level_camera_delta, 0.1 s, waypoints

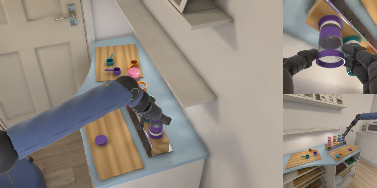R 53 969 943, 27 83 49, -86 -3 51, 48, tips 0 -35 176, 15 34 178, -15 36 178. Camera 1152, -1 66 75, 100 1 0

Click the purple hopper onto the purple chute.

R499504500501500499485t500528490i500479494m500476494
